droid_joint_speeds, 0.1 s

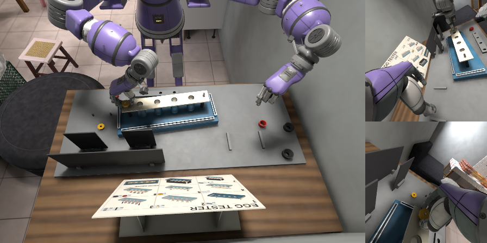R joints 134 17 -116 87 93 -104 157, 522 -132 143, 0 0 -100, -5 -100 0, 23, tips 13 28 125, 24 66 125, 7 65 125, -10 43 56. L joints 129 56 -95 55 125 -78 -61, 592 378 233, 1 0 -100, -53 85 -1, 35, tips 15 -13 125, 15 -81 125, 6 -43 74, -10 -40 66. Torso joints 412. Base. Camera 989 58 797, -49 4 -87, 6 100 1

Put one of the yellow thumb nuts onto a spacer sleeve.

[0.19, 0.37, -0.04, 0.95, -0.87, 0.49, -1.03, 0.73, 0.000, 0.000, 0.000, 0.001, 0.011, 0.001, 0.000, 0.000, 0.000, 0.000, 0.000, 0.000, 0.00, 0.00, 0.00, 0.01, 0.00, 0.00, 0.00, 0.63, 0.000, 0.000, 0.000, 0.000, 0.000, 0.000, 0.000, 0.000, 0.000, 0.000, 0.000, 0.000, 0.000, 0.000, 0.000, 0.00]
